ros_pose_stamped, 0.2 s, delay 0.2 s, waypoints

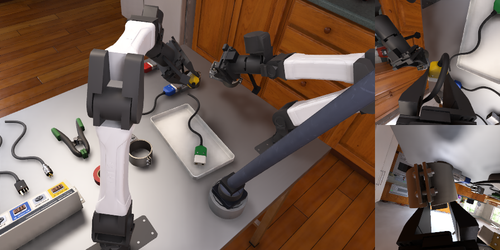R 360 -263 908, 87 23 -44, -44 76 -48, 40. L 311 -96 973, -10 -71 -70, 18 68 -71, 35. Camera -234 371 1533, 52 -45 -73, -59 -80 7
right_pose: {position: {x: 0.3601, y: -0.2631, z: 0.9076}, orientation: {x: -0.339, y: 0.776, z: -0.079, w: 0.525}}
right_gripper: {position: 0.0396}
left_pose: {position: {x: 0.3107, y: -0.0964, z: 0.9727}, orientation: {x: -0.104, y: -0.916, z: 0.386, w: 0.009}}
left_gripper: {position: 0.0353}

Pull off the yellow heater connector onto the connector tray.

right_pose: {position: {x: 0.3361, y: -0.2708, z: 0.8885}, orientation: {x: -0.231, y: 0.844, z: 0.032, w: 0.483}}
right_gripper: {position: 0.0296}
left_pose: {position: {x: 0.3014, y: -0.0650, z: 0.9220}, orientation: {x: -0.182, y: -0.951, z: 0.236, w: -0.084}}
left_gripper: {position: 0.0258}
